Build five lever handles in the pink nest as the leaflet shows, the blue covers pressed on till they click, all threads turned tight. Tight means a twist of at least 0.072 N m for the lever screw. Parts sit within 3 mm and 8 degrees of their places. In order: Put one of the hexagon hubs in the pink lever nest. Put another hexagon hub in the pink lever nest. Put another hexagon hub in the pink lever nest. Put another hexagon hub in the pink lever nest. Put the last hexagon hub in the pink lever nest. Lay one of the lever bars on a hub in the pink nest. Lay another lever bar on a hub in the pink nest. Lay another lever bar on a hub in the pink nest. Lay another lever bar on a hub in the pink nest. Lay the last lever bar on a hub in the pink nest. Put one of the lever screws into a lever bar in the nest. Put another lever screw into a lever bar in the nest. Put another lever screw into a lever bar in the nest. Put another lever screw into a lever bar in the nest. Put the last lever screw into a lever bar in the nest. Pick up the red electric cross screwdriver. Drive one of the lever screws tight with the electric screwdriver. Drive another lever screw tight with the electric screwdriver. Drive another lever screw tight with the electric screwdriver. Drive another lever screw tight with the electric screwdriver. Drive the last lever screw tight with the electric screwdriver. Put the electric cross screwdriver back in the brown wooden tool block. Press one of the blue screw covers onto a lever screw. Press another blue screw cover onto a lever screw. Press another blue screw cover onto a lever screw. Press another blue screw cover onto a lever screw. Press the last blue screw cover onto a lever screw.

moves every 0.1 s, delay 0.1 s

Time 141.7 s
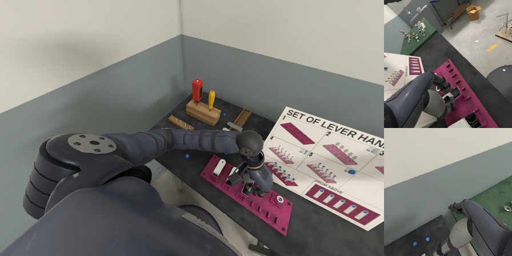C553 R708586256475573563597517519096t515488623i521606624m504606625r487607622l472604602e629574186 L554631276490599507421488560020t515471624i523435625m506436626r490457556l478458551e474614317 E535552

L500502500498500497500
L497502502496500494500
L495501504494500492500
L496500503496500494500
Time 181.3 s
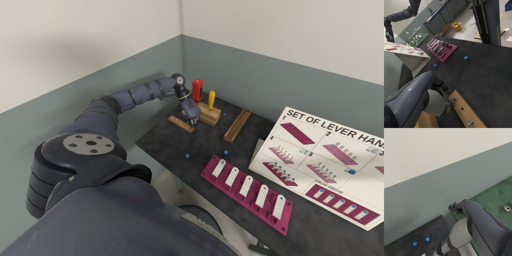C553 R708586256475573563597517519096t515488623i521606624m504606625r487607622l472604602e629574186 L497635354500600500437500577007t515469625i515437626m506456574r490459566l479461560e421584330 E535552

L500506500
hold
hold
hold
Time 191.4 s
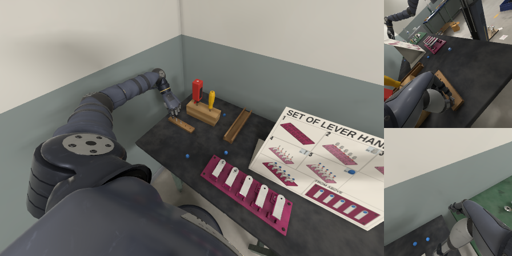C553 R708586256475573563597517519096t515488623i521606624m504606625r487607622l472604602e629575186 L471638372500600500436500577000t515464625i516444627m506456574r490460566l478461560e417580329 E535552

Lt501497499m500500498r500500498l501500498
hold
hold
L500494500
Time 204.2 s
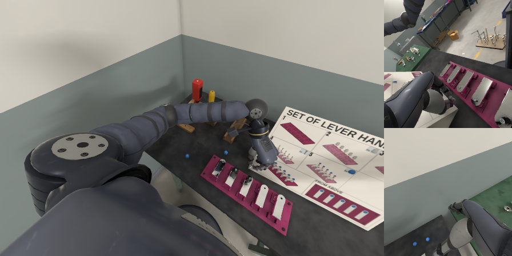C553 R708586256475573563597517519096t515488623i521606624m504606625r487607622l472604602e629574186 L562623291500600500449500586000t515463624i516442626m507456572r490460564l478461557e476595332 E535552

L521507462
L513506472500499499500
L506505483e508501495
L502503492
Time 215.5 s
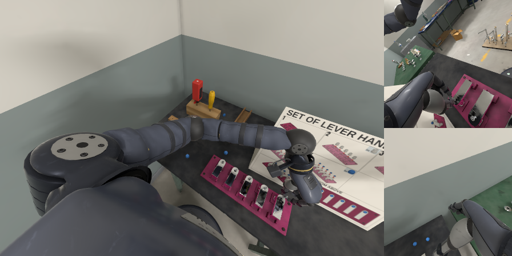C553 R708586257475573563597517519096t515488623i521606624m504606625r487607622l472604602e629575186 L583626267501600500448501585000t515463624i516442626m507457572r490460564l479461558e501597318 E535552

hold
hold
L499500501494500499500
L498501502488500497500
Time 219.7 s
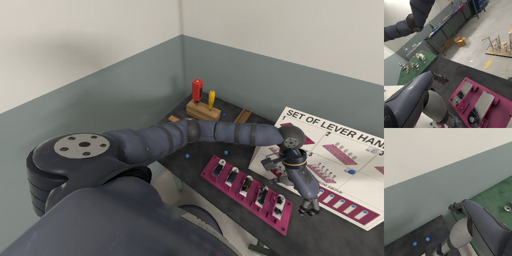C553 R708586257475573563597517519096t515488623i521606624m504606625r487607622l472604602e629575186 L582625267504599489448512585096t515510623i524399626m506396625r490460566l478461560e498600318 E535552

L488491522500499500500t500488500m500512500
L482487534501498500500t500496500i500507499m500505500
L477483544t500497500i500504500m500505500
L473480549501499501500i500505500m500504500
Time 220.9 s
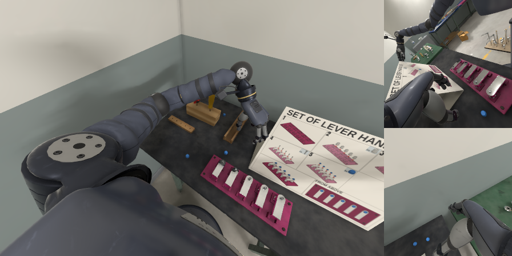C553 R708585257475573563597517519096t515488623i521606624m504606625r487607622l472604602e629574186 L552603320503600494439507579061t515491624i524414626m506415625r490460566l479461559e466586338 E535552

L468477549502494502500
L467477548502493502500
L467477548502492501500
L467478548502492501500e480479505
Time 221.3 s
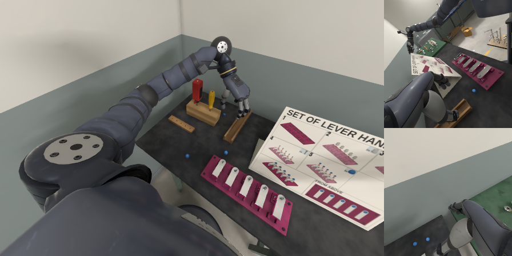C553 R708585256475573563597517519096t515488623i521606624m504606625r487607622l472604602e629574186 L538593341502600496432504573061t515491624i524414626m506415625r490460566l479461559e455579341 E535552

L467479549502492501500
L467480550501491501500
L467484551501491501500
L467488551501492502500
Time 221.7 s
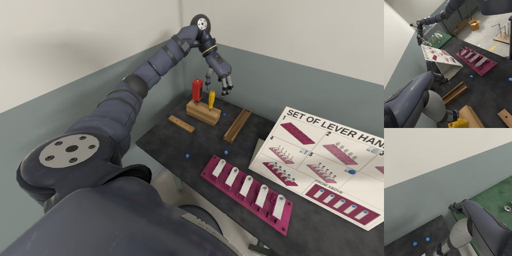C553 R708585256475573563597517519096t515488623i521606624m504606625r487607622l472604602e629574186 L523584362502600498423502564061t515491624i524414626m506415625r490460566l479461559e448571343 E535552

L470495546501493502500
L475502539501494501500
L483508527502496501500
L490509516
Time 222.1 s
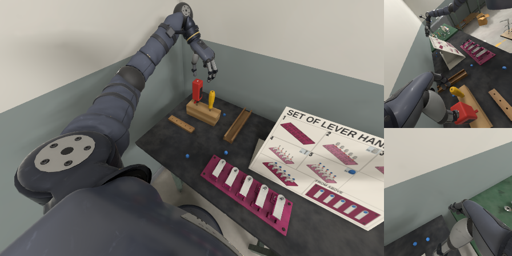C553 R708585256475573563597517519096t515488623i521606624m504606625r487607622l472604602e629574186 L510581382501600499417501555061t515491624i524414626m506415625r490460566l479461559e447565344 E535552

L496506507501499500500
hold
hold
L500500500
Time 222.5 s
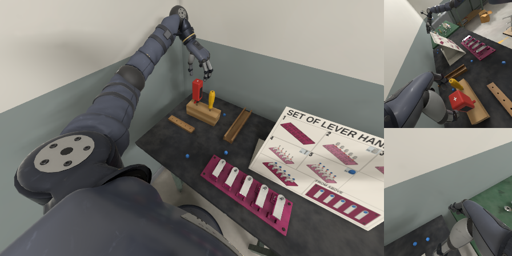C553 R708585256475573563597517519096t515488623i521606624m504606625r487607622l472604602e629574186 L507584386500600500415501553061t515491624i524414626m506415625r490460566l479461559e447565344 E535552

hold
L499504500
L498509499
L498515499
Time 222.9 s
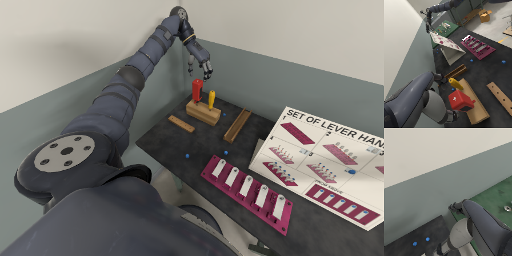C553 R708585256475573563597517519096t515488623i521606624m504606625r487607622l472604602e629574186 L507585386500600500415500553061t515491624i524414626m506415625r490460566l479461559e447565344 E535552

L497519499
L498520499
L499519499e494505499
L500516500
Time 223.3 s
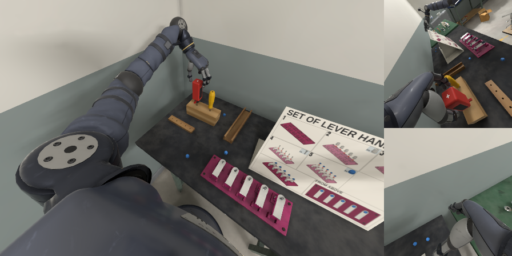C553 R708585256475573563597517519096t515488623i521606624m504606625r487607622l472604602e629574186 L506593386500600500415500553061t515491624i524414626m506415625r490460566l479461559e445569342 E535552

L500512500
L500507500
hold
hold
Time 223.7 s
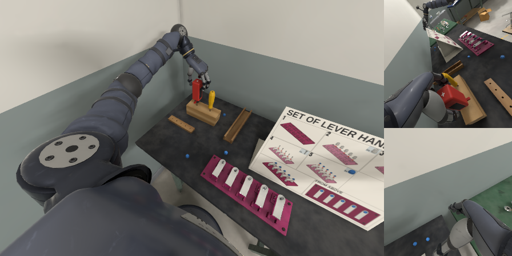C553 R708586256475573563597517519096t515488623i521606624m504606625r487607622l472604602e629575186 L506597386500600500415500553061t515491624i524414626m506415625r490460566l479461559e443570342 E535552

Lt500497500i500503500m500503500
Lt500495500i500505500m500505500
Lm500505500
Lt500496500i500505500m500505500
Lt500496500i500505500m500505500
Lt500496500i500505500m500505500
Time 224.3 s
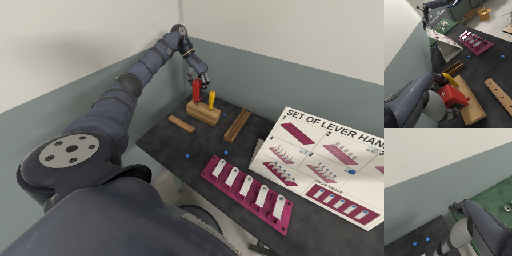C553 R708586256475573563597517519096t515488623i521606624m504606625r487607622l472604602e629575186 L506597386500600500415500553051t515487624i524420626m506420625r490460566l479461559e443570342 E535552

Lt499496500i500505500m500505500
Lt499496500i500505500m500505500
Lt500496500i500505500m500499500
Lt500496500i500506500m500498500
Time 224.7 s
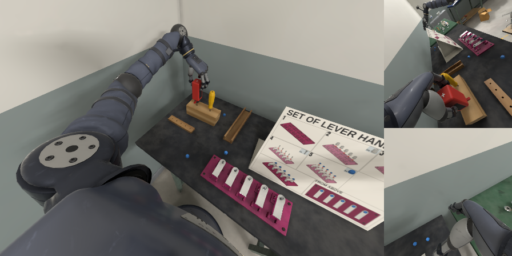C553 R708586256475573563597517519096t515488623i521606624m504606625r487607622l472604602e629574186 L506597386500600500415500553041t515482624i524426626m506426625r490460566l479461559e443570342 E535552

Lt500495499i500503499m500503499
Lt501483496i499509498m500510498r500500498l500500498
Lt503471492i498514496m500515496r500500497
Lt503468490i498517496m499515495l501500497
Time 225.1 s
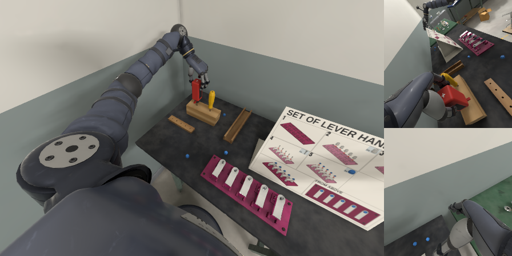C553 R708586256475573563597517519096t515488623i521606624m504606625r487607622l472604602e629575186 L506597386500600500415500553038t515480624i524428625m506427625r490460565l479461559e443571342 E535552

Lt503468490i498518496m499516495r500500497
Lr500500497l501499497
hold
Li498517495r500500497l500500498
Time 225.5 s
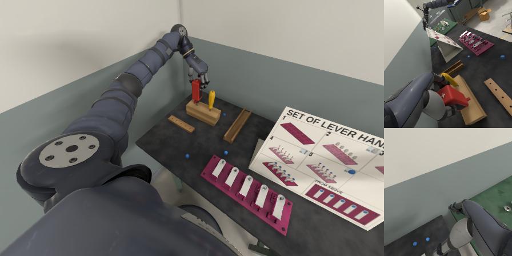C553 R708586256475573563597517519096t515488623i521606624m504606625r487607622l472604602e629574186 L506597386500600500415500553036t515479624i524429626m506428625r490460561l479460555e443571342 E535552

Lt504467489l500500498
L500499500r500499497l500500498
L500494500
L500487500l500499498
L500477499r499499499
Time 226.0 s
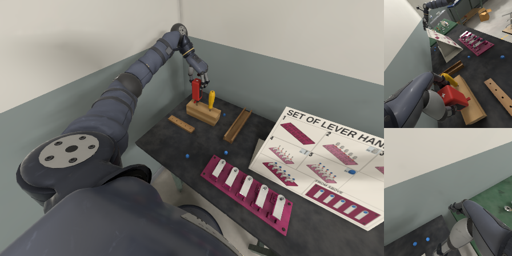C553 R708586256475573563597517519096t515488623i521606624m504606625r487607622l472604602e629574185 L506596386500600500415500553036t515479624i524428625m506428625r491459558l479460552e443570342 E535552

L500471499
L500469499
L500470498r500499499l500499500
L500472491500501501500
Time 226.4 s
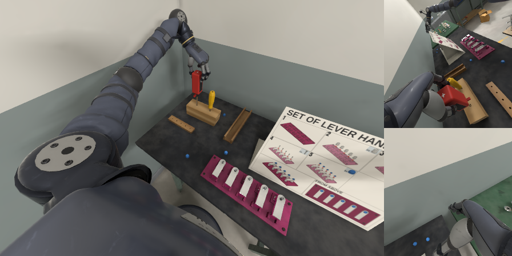C553 R708585256475573563597517519096t515488623i521606624m504606625r487607622l472604602e629574186 L506585386500600500415500553036t515479624i524428625m506428625r490459557l478459551e445566343 E535552

L500474481500502501500
L502482462500503500500
L505491445500505499500
L509498436500508500500e479512494
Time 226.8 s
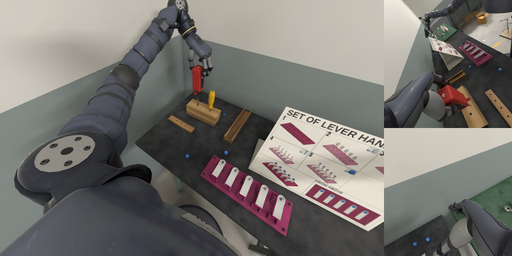C553 R708586256475573563597517519096t515488623i521606624m504606625r487607622l472604602e629574185 L507576374500600501417499556036t515479624i524428625m506428625r490458556l478458551e442564343 E535552

L513500435499511500500
L518503436498514500500
L522506437499517500500
L524507437499518500500
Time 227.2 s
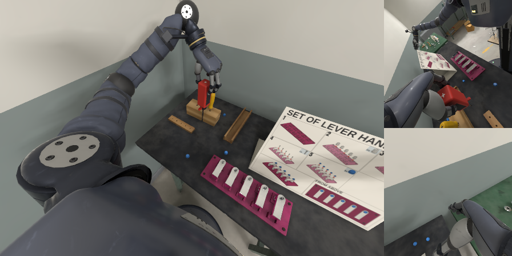C553 R708585256475573563597517519096t515488623i521606624m504606625r487607622l472604602e629574186 L514577347500600501429499570036t515479624i524428625m506428625r490458556l478458551e437569341 E535552

L526508438499519499500
L526508439499518499500t503468489r500499499
L525509440499515500500e533509501
L523508444499511500500e531506500
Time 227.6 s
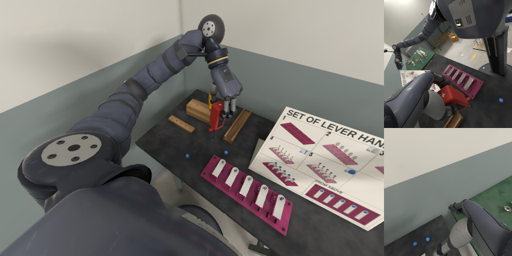C553 R708586256475573563597517519096t515488623i521606624m504606625r487607622l472604602e629574186 L524581321500600501450499586036t515479624i524428625m506428625r490457556l478458551e448574342 E535552

L521505451499507500500e530506499
L517503465499504499500e524504499
L512501479
L506500491
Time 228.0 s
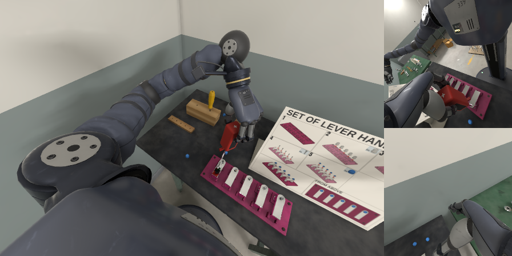C553 R708586257475573563597517519096t515488623i521606624m504606625r487607622l472604602e629574186 L533583303500600500458500591036t515479624i524428625m506428625r490457556l478458551e460576342 E535552

hold
hold
hold
L501500500501500501500
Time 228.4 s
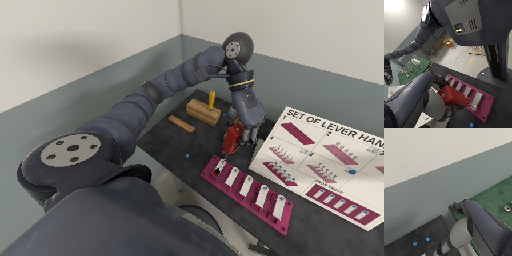C553 R708585256475573563597517519096t515488623i521606624m504606625r487607622l472604602e629574186 L534583301501600500458500591036t515479624i524428625m506428625r490457556l478458551e462577341 E535552

L501501500
L501501499501500501500
L500501499
hold
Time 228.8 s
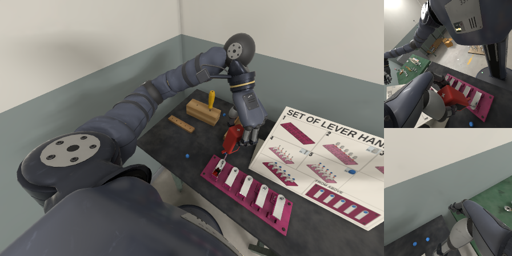C553 R708585256475573563597517519096t515488623i521606624m504606625r487607622l472604602e629574186 L534584301499600501458499591036t515479624i524428625m506428625r490457556l478458551e463576342 E535552

hold
hold
L500500500t502468490m500516494
L499503500
L499505500
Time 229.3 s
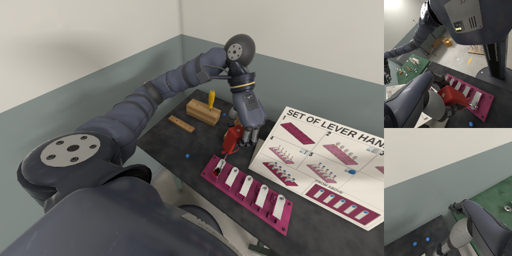C553 R708585256475573563597517519096t515488623i521606624m504606625r487607622l472604602e629574186 L534585301499600501458499591036t515479624i524428625m506428625r490457556l478458551e463577342 E535552

L499506500
L499507500
hold
L500506501500501501500
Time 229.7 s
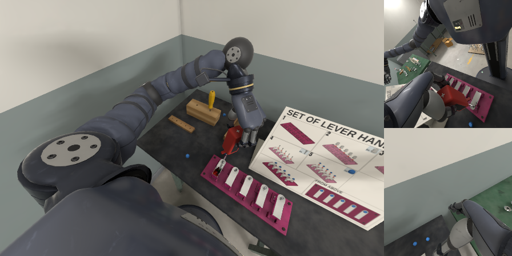C552 R708585257475573563597517519096t515488623i521606624m504606625r487607622l472604602e629575186 L534586302500600501458499591035t514479624i524429625m507428625r490457556l478458551e463578342 E535552

L500506502
hold
hold
L499505500
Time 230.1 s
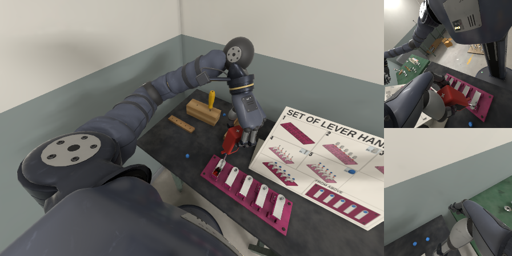C553 R708585257475573563597517519096t515488623i521606624m504606625r487607622l472604602e629575186 L534586302499600501459498591035t514479624i524429625m507428625r490457556l478458551e463577342 E535552

L500506500
hold
L500506501500501500500
hold
